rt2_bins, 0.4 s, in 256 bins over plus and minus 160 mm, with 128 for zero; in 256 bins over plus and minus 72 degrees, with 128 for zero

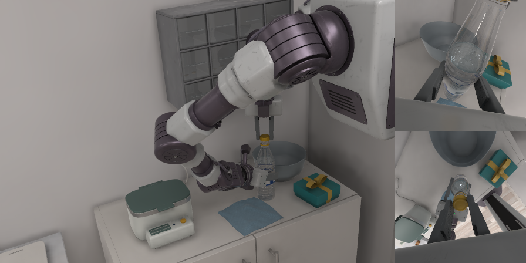R 492 18 1015, 0 0 -100, -54 -84 0, 30. L 495 10 887, 37 -84 -40, -91 -41 0, 56. Camera -528 642 1607, 85 -33 -42, -40 -91 -10

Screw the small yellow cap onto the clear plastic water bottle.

0 128 128 123 128 128 128 255 128 128 128 128 128 128 127
